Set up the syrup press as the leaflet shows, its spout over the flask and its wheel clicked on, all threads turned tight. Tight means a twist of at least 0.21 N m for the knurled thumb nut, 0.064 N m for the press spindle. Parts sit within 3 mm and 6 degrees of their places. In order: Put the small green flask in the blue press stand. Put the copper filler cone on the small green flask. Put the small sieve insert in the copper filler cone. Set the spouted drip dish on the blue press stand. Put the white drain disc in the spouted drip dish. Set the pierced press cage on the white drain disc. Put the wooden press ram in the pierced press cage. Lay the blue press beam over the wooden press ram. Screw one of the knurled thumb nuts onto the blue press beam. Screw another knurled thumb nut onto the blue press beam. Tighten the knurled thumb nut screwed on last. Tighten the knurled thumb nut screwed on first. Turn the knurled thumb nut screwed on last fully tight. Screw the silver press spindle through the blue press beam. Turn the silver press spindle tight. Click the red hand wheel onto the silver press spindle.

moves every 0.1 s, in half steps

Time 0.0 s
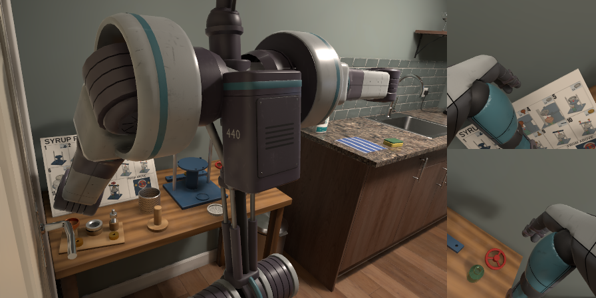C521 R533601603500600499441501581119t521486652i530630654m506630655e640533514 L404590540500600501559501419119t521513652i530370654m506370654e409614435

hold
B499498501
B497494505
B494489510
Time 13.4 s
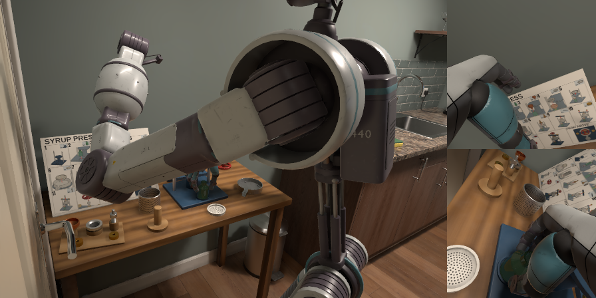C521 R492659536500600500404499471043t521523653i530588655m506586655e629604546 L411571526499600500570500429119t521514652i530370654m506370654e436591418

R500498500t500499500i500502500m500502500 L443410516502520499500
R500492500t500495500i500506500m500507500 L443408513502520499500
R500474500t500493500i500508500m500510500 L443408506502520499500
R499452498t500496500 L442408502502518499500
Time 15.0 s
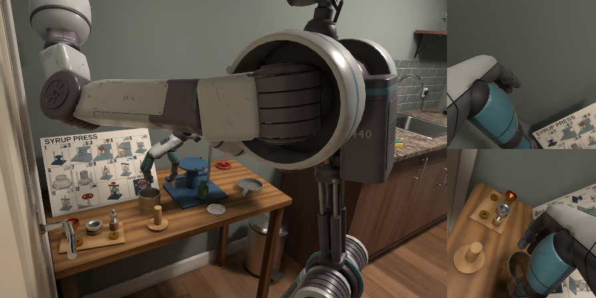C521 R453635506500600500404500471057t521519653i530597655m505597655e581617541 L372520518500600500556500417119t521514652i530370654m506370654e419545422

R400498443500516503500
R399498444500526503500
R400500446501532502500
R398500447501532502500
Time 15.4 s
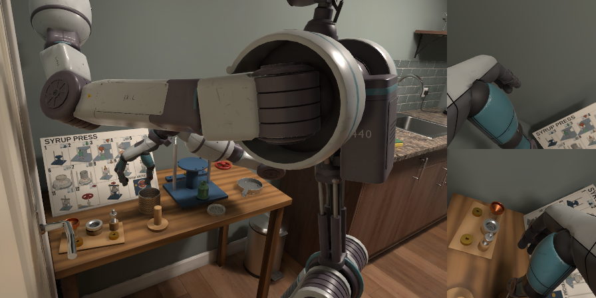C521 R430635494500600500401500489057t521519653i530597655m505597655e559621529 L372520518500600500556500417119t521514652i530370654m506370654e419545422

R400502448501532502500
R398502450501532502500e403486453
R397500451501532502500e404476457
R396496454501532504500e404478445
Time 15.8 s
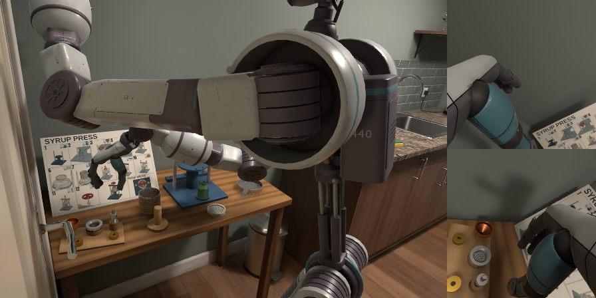C521 R408635483501600500401501512057t521519653i530597655m505597655e538619518 L372520518500600500556500417119t521514652i530370654m506370654e419545422

R398496450500532503500e407482426
R401492447501532502500
R405482439501532502500e405458433
R416480434503532503500e408438465
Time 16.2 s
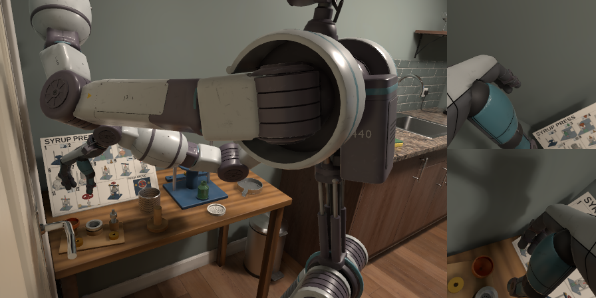C521 R388632471501600499406501534057t521519653i530597655m505597655e518613503 L372520518500600500556500417119t521514652i530370654m506370654e419545422

R448482434503528503500e428436492
R480488441500522503500e453450503
R499494462498512501500e478476505
Re493492504
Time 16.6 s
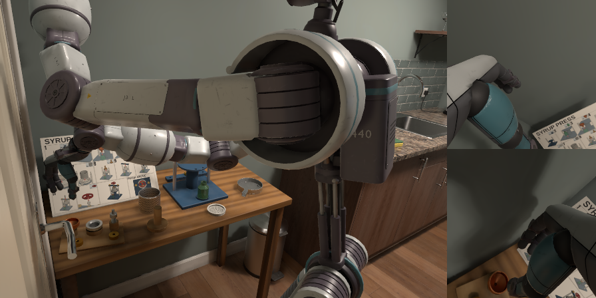C521 R383630461500600500411500546057t521519653i530597655m505597655e507602502 L372520518500600500556500417119t521514652i530370654m506370654e419545422

hold
hold
hold
hold
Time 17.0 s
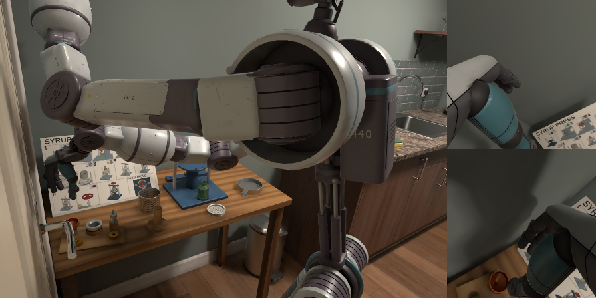C521 R384630461500600500411500546057t521519653i530597655m505597655e507602502 L372520518500600500556500417119t521514652i530370654m506370654e419546422

R500502500
L500500500
L500502500
hold
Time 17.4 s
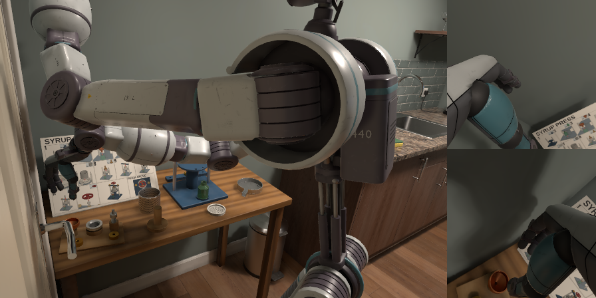C521 R384630461500600500411500546057t521519653i530597655m505597655e507602502 L372520518500600500556500417119t521514652i530370654m506370654e419546422

hold
R503524503e501490520
R505550506502502499500e501478538
R505564509e499470545
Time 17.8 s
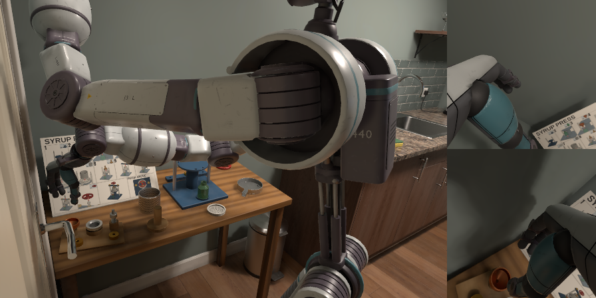C521 R384635462500600501411500546057t521519653i530597655m505597655e507600506 L372520518500600500556500417119t521514652i530370654m506370654e419546422

R501562504e497472537
R501562504e501488520
R500562500e507508502
R502562499
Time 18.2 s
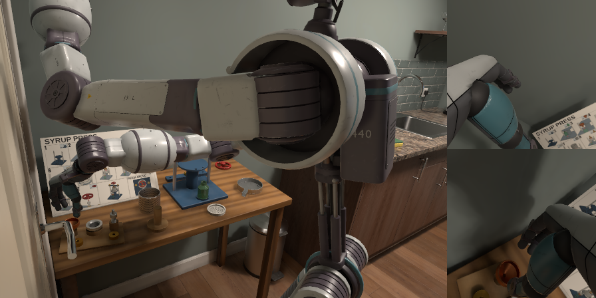C521 R384650462501600501411500547057t521519653i530597655m505597655e507598510 L372521518500600500556500417119t521514652i530370654m506370654e419546422

R500560500
R498552501
R500542500
R502524499
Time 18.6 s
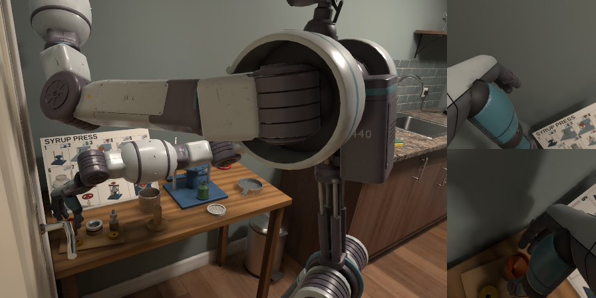C521 R384659463501600500411501547057t521519653i530597655m505597655e508601507 L372520518500600500556500417119t521514652i530370654m506370654e419546422

hold
R500500500
hold
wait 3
R500498500
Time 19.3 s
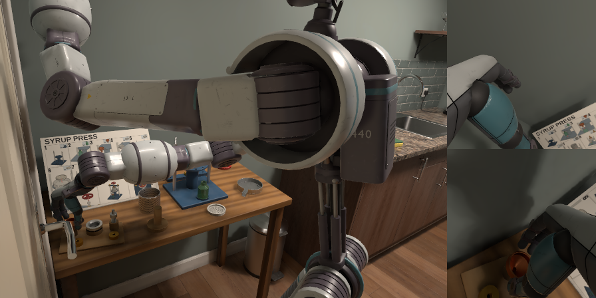C521 R384660462500600500411500547057t521519653i530597655m505597655e509602507 L372520518500600500556500417119t521514652i530370654m506370654e419546422

hold
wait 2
Rt500502500i500498500m500498500
Rt500505500i500495500m500494500
hold
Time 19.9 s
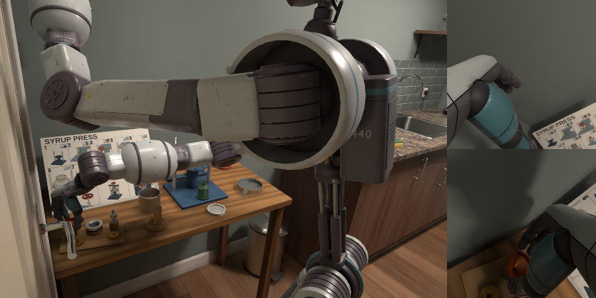C521 R384660462500600500411500547051t521522653i530594655m505593655e509602507 L372520518500600500556500417119t521514652i530370654m506370654e419546422

Rt500499500i500495500m500494500
Rt500498500i500495500m500494500
Ri500495500m500494500
Ri500495500m500494500
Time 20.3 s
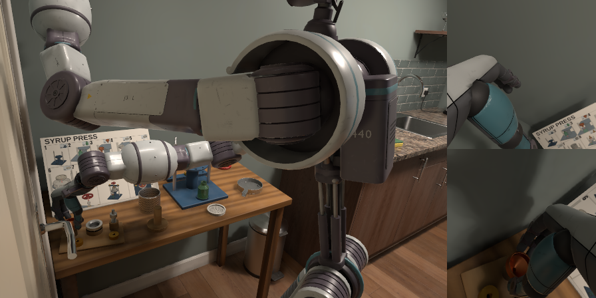C521 R384660462500600500411500547047t521519653i529588655m505586655e509602507 L372520518500600500556500417119t521514652i530370654m506370654e419546422

Ri500495500m500500499
Rt500503500i500499500m500499499
Rt500508499i500498499m500498499
Rt501512499i500496499m500496500
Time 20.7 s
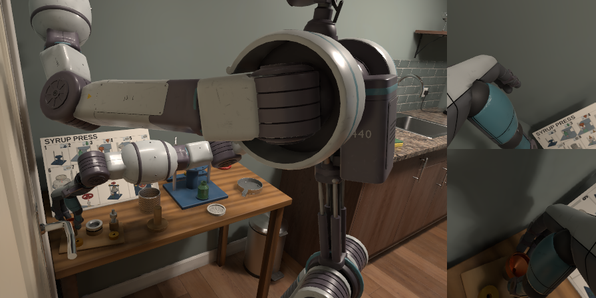C521 R384660462500600500411500547045t521520653i530587655m505586654e509602507 L372520518500600500556500417119t521514652i530370654m506370654e419546422

Rt501513498i500493498m501495499
R500496500
R500478500i500492498m500494498
R503456503e496484517
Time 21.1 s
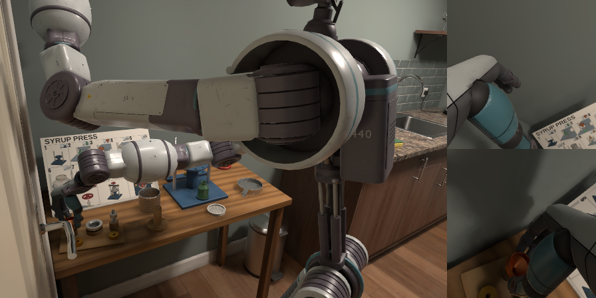C521 R385657462500600500411500547044t522521653i530586654m505585655e509602507 L372520518500600500556500417119t521514652i530370654m506370654e419546422

R520446517500494500500i500493499e511484541
R542450535500488500500e533490564
R566460551500482500500e556498586
R580458561499480498500e569496596
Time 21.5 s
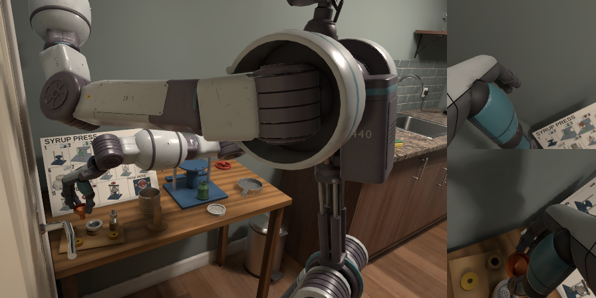C521 R394647470499600501407499538044t522521653i530586655m505585654e514599519 L372520518500600500556500417119t521514652i530370654m506370654e419546422

R588462568499478498500e580492600
R589466566499478498500e585488596
R594474562499478498500e590486592
R597478563497478497500
